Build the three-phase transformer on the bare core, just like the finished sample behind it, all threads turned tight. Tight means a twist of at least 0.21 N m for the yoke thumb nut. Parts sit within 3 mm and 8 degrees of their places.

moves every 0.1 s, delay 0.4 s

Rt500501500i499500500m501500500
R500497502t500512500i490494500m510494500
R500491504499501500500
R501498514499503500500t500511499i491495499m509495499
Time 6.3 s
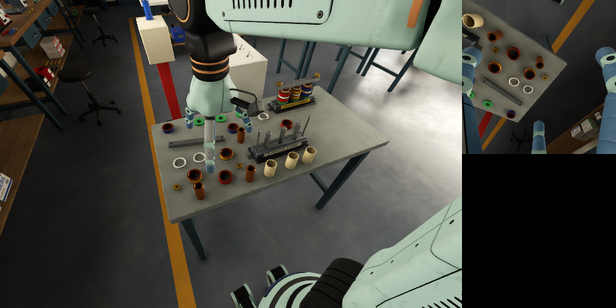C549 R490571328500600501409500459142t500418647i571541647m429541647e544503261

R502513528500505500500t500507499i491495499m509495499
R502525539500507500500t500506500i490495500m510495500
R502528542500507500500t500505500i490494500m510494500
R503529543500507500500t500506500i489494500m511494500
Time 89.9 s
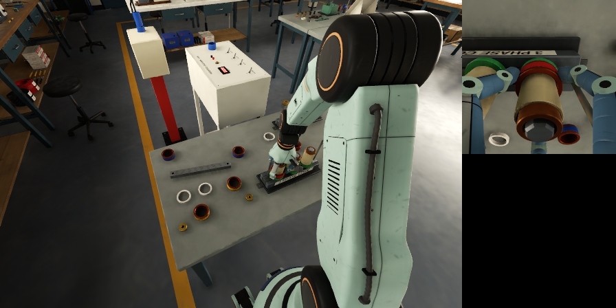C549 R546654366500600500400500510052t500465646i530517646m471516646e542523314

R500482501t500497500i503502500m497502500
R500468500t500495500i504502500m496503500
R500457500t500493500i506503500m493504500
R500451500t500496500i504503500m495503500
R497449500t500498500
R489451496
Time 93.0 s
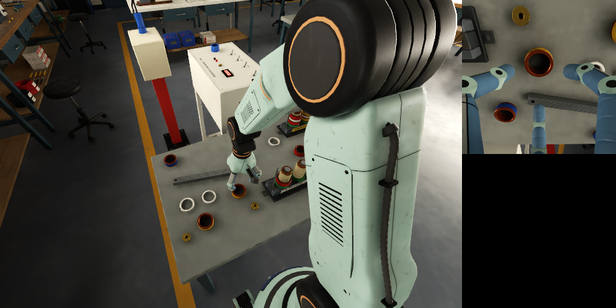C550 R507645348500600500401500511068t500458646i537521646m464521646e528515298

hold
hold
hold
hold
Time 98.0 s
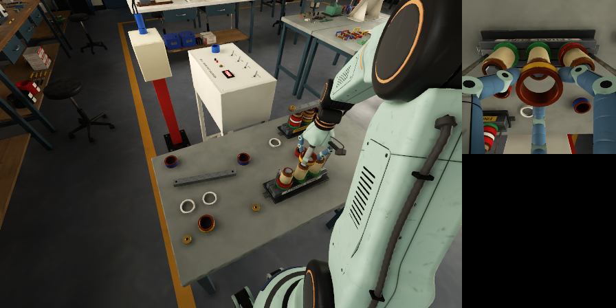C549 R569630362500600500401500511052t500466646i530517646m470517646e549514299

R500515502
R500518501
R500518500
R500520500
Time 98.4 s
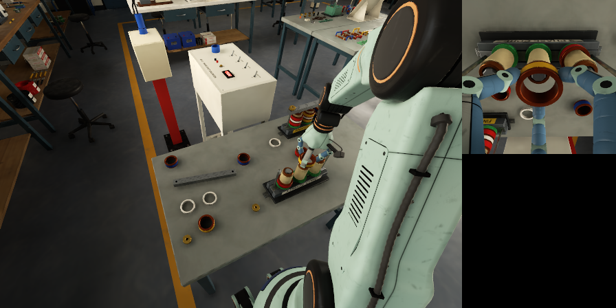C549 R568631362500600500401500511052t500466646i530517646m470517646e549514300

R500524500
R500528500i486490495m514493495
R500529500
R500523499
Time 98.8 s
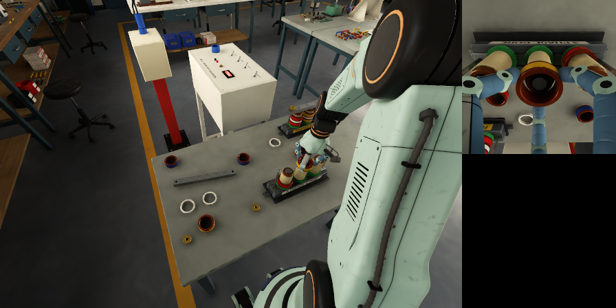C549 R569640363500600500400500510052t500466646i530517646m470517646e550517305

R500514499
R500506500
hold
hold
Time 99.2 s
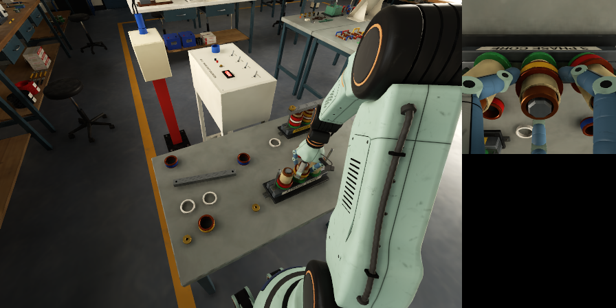C549 R568650363500600500400500510052t500466646i531517646m471517646e552521311

hold
R500501500t500505499i493495498m507496498
R500500500t500501500i499500500m501500500
R500492500t500498500i502501500m498501500
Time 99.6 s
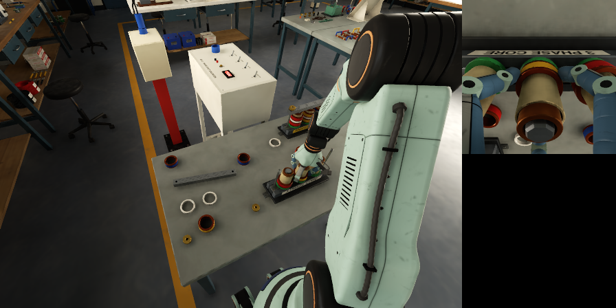C549 R568654363500600500400500510052t500466646i531517646m471517645e552523314

R500483500t500496500i503502500m496502500
R500469500t500494500i505503500m494503500
R498459501t500494500
R490456506
R479461511
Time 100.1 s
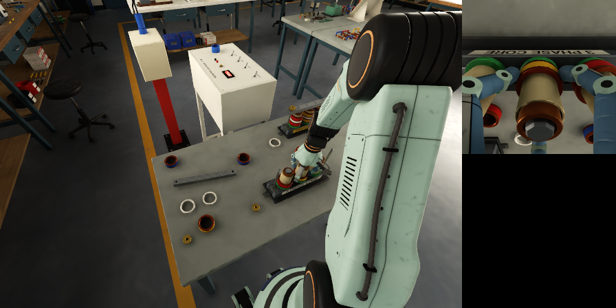C549 R568653363500600500400500510055t500465646i532518646m470518646e552523313

R467480517m499501501
R459498522
R455509524i500501500
R455513524
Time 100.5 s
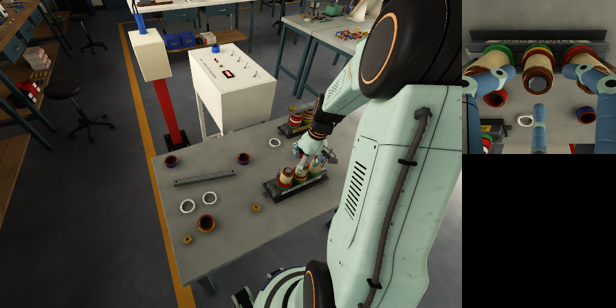C549 R565635365500600500400500510067t500458646i537520646m465520646e548515302

R455514524
R455514523
R456514523
R457513523
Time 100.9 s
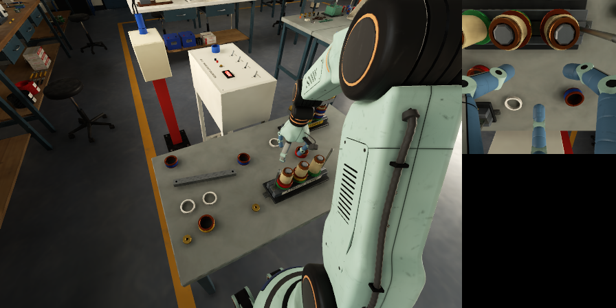C549 R548634374501600500400501510068t500458646i537521646m464521647e542519308

R458513522
R462512520
R472509514
R483505509
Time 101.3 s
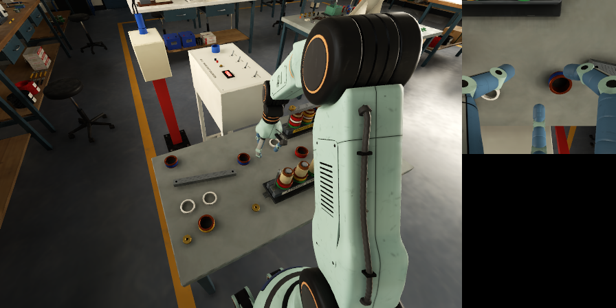C549 R528640384501600500400501510068t500458646i537521646m464521647e534527318

R492502504
R498501501
hold
hold
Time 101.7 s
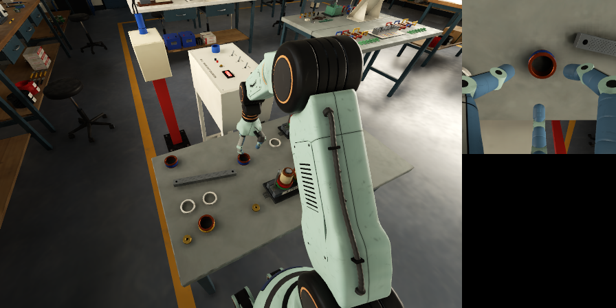C549 R514644392500600500400501510068t500458646i537521646m464521647e528534323

R501506500
R502515500
R502526500
R501534500
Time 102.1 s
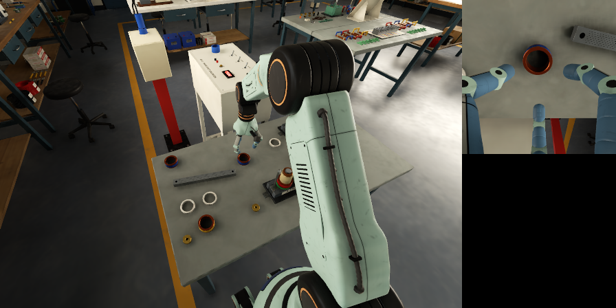C549 R512645393500600500400500510068t500458646i537521646m464521647e528534323

R500535500
R500532500
R500524500
R500515500
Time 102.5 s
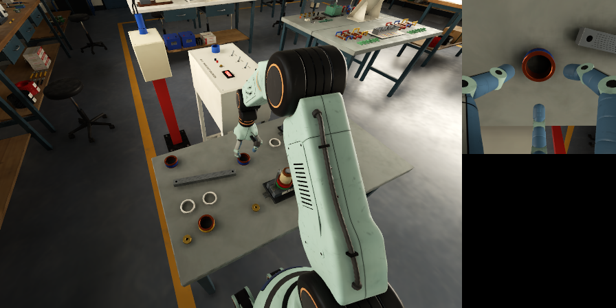C549 R513655393500600500400500510068t500458646i537521646m464521647e527539327

R500507500
hold
hold
R500500499t500505501i495497501m505497500
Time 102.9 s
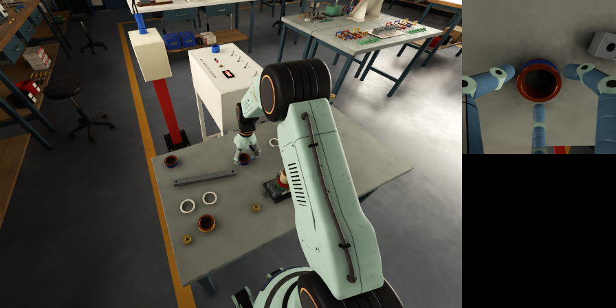C549 R513666393500600500400500510068t500458646i537521646m464521647e526545331

R500500498t500511501i490494501m510494500
Rt500511500i490494500m511494500
Rt500502499i498499499m502499499
Rt500503499i495497498m506496498
Rt500509497i488493495m512492495
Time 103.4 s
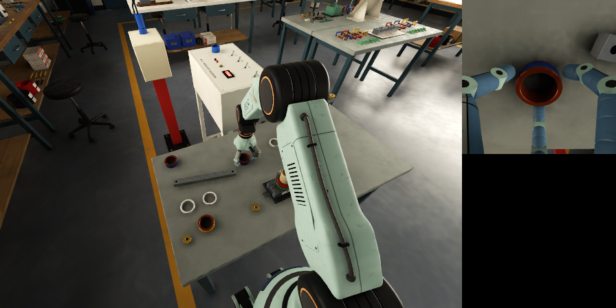C549 R513666393500600500400500510060t500462647i533519647m467519647e526545331

Rt500513496i483491494m517490494
R501498500t500513496
R500492501
R501483501
R505470500
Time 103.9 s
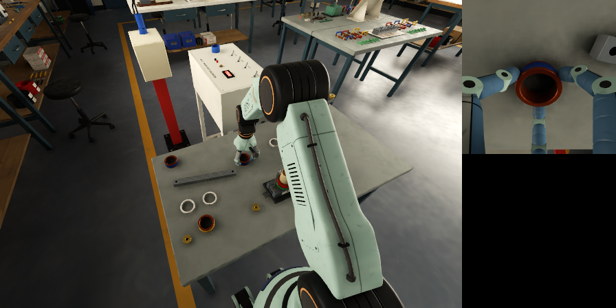C549 R513666392500600500400500510053t500465646i530517646m470517646e526545331

R511460497
R522460493
R532464490
R540472488
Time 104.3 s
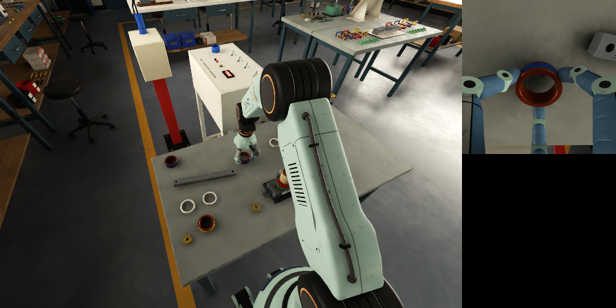C549 R513661393500600500400500510052t500466646i529517646m470517646e527541328

R545480487
R547484486
R547486485
R547486485
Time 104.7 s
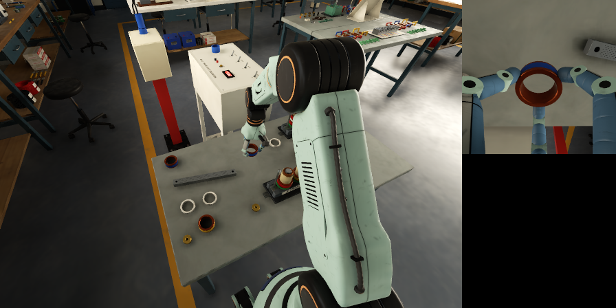C549 R524645389500600501400500510052t500466646i529517646m470517646e534530320

R548486486
R547486486
R547486485500500500500
R547486485
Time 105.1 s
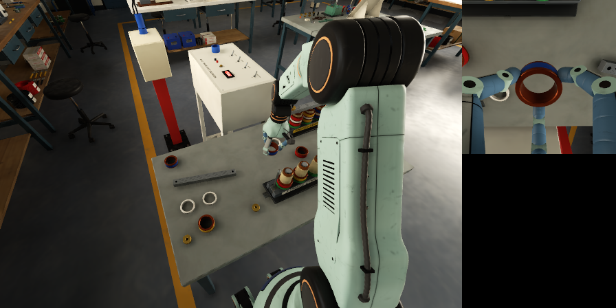C549 R545638383500600500400500510052t500466646i529517646m470517646e543523314

R547486486
R544489487
R540492488
R526501492
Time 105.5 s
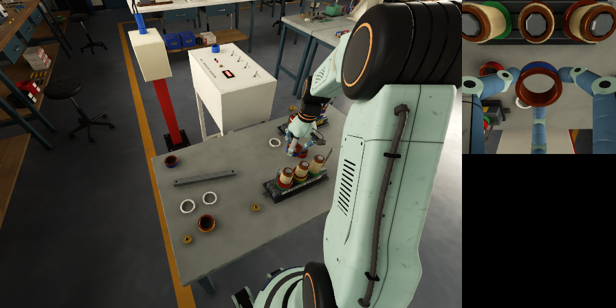C549 R566632376499600500400499510052t500466646i529517646m470517646e551519308

R512508496
R503508499
hold
hold
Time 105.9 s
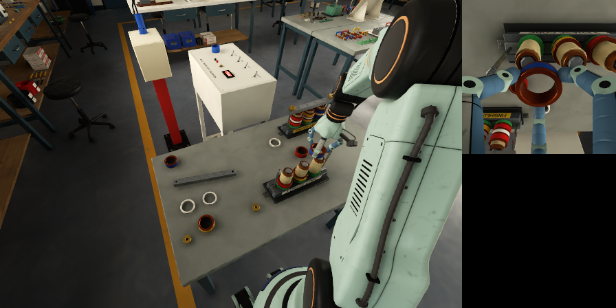C549 R582628371499600500400499510052t500466646i529517646m470517646e555518305

hold
R500507500
R500515501
R500518501
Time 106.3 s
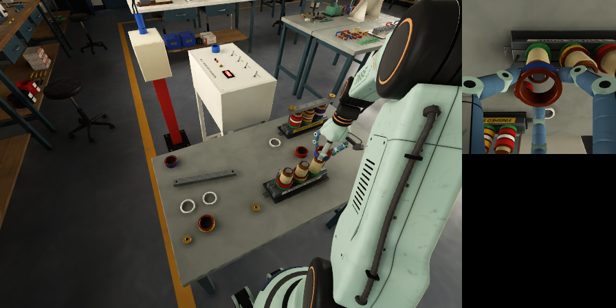C549 R586631370500600500400500510052t500466646i529517646m470517646e557518306

R500518500
R500520499
R500523500
R500528500
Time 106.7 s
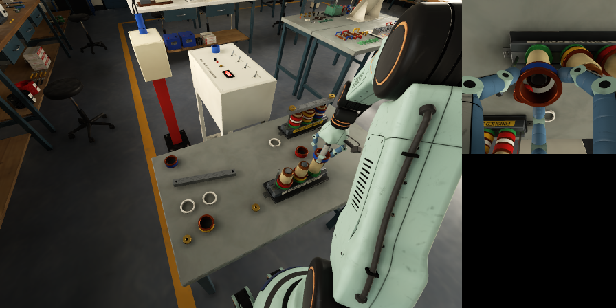C549 R586636370500600500400500510052t500466646i529517646m470517646e558520309

R500529500
R500523500
R500514500
R500507499
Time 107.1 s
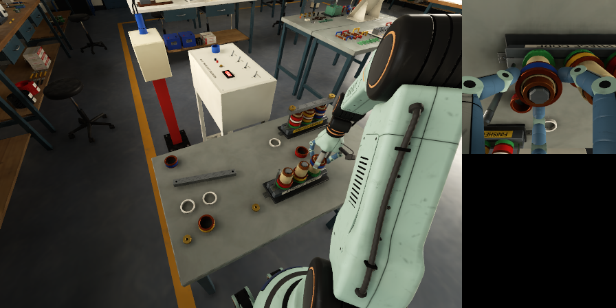C549 R586647370500600500400500510052t500466646i529517646m470517646e560525314

hold
hold
hold
R500500500t500506498i492496498m508495497
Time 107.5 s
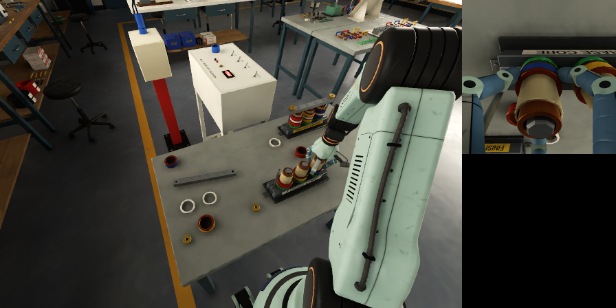C549 R586654370500600500400500510052t500466646i529517646m470517646e561528317

R500499501t500499500i499500500m501500500
R500493500t500498500i502501500m498501500
R500484500t500496500i504502500m497502500
R500471500t500494500i505503500m495503500
R499460500i505503500
R499453500
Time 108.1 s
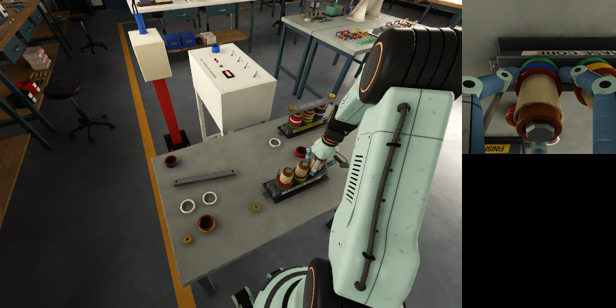C549 R586653370500600500400500510055t500464646i531518646m469518647e561528317

R499451502
R494459511
R486472522
R480492532
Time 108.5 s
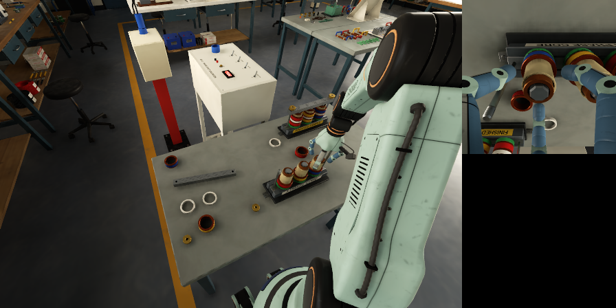C549 R585637370500600500400500510066t500459646i536520646m464520646e558521309

R477510538
R476519540
R474521541
R475520539
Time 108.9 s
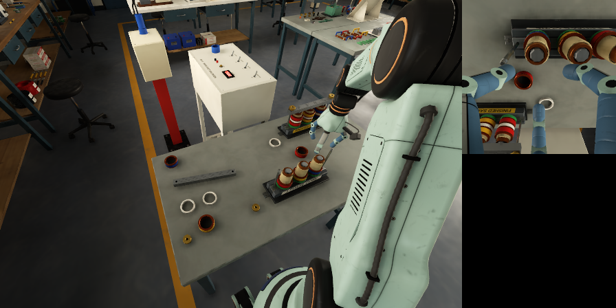C549 R580625379500600500400500510067t500458646i536521646m464521646e555520309

R475520539
R475520540
R475520539
R476519537
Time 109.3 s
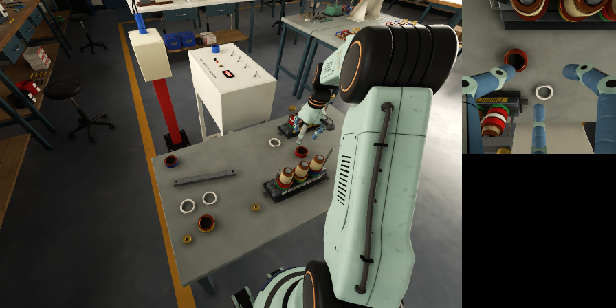C549 R569633396500600499400500510067t500458646i536521646m464521646e553531322

R479517533
R484513525
R491508515
R496504507
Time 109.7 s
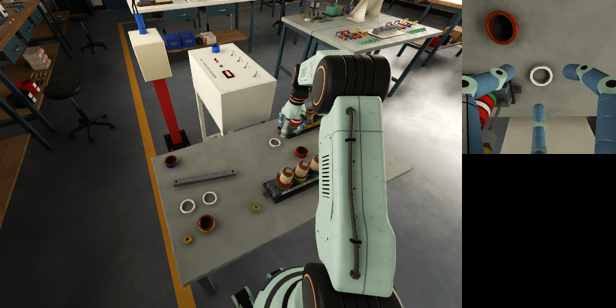C549 R560640411500600499400500510067t500458646i536521646m464521646e551542331

R499501502
hold
hold
R501507500
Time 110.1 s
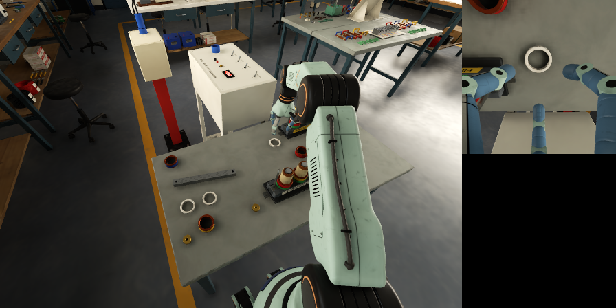C549 R554645421500600500401500510067t500458646i536521646m464521646e548555339

R502516500
R502528499
R501536499
R500538499
R500533500
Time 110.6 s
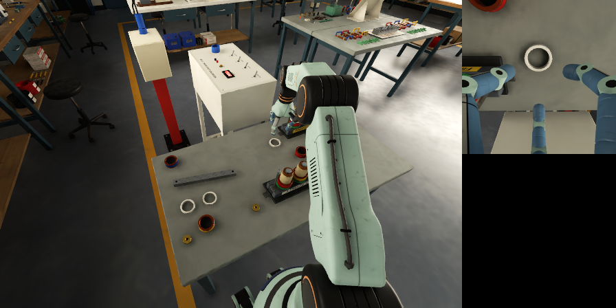C549 R554646421500600500400500510067t500458646i536521646m464521646e548556340

R500525500
R500516500
R500507500
hold
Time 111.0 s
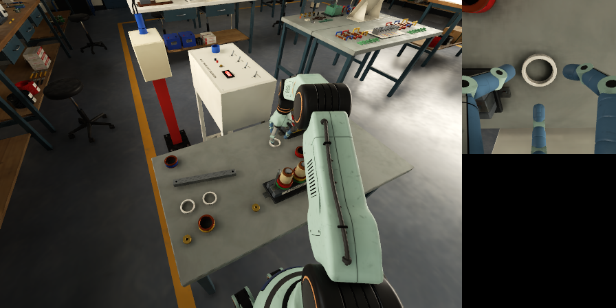C549 R554662421500600500400500510067t500458646i536521646m464521646e549564343

R500500500
hold
Rt500505500i495497500m505497500
Rt500512500i490494500m510494500
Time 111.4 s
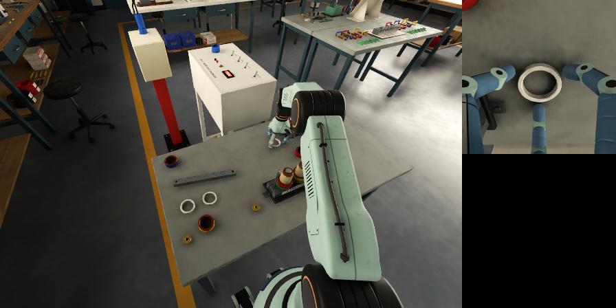C549 R554668421500600500400500510067t500458646i536521646m464521646e549567344

Ri490494500m510494500
Rt500505500i496498500m503498500
Rt500502499i495497498m505497498
Rt500507497i489493496m512493496
R500499500t500512495i484490493m517490493
R500493500t500512496i484491494m516491494
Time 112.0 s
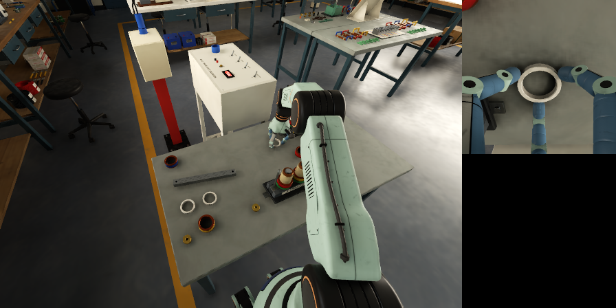C549 R554668421500600500400500510053t500466647i530517647m470517647e549566344

R501485498m515492494
R506476491i485492495
R511469482
R517468472
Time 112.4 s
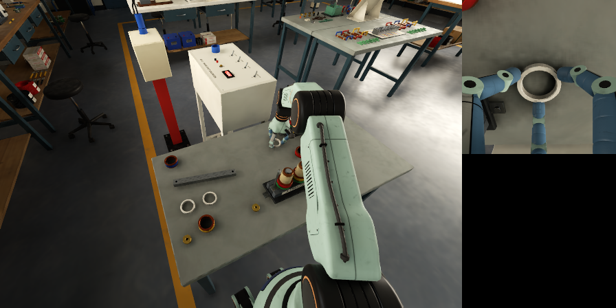C549 R554667421500600500400500510051t500466646i529517646m471516646e549566344

R520471467
R522472465
R522473464
R523473464
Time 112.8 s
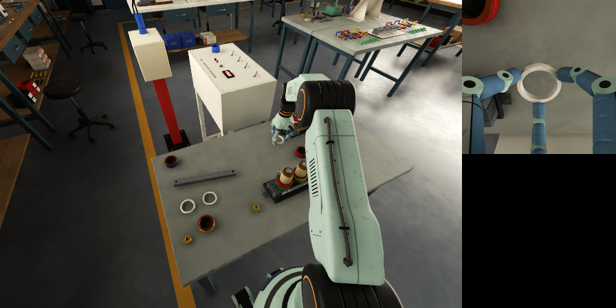C549 R557658417500600501401500510051t500466646i529517646m471516646e550556340

R523472464
R523472464
R522473464
R522472464
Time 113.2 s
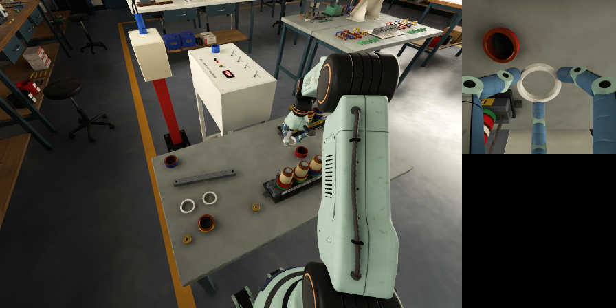C549 R566646402500600501400499510051t500466646i529517646m471516646e553539329

R522475466
R520488469
R517503473
R510512484
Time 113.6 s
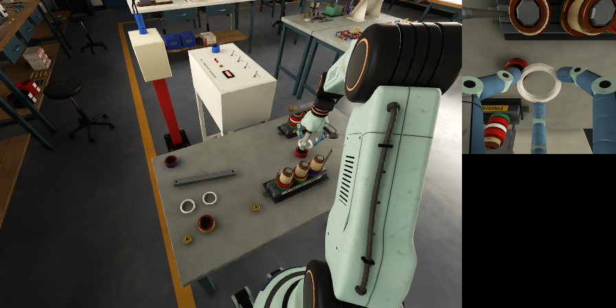C549 R576634385500600501400500510051t500466646i529517646m471516646e555525316

R504514494
R501509500
hold
R500500500
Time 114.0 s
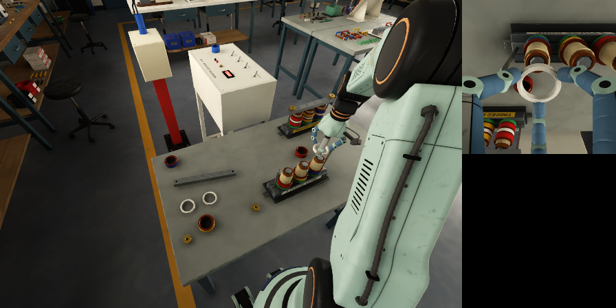C549 R585629371500600501400499510051t500466646i529517646m471516646e557518306

hold
R500501500
R500509501
R499516501500501499500
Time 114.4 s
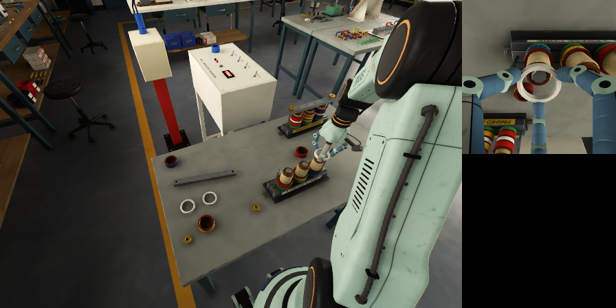C549 R586633370500600500400500510051t500466646i529517646m471516646e557519307

R499519500
R500519500500500500500
R501521500
R501524500
R500521500i485491495
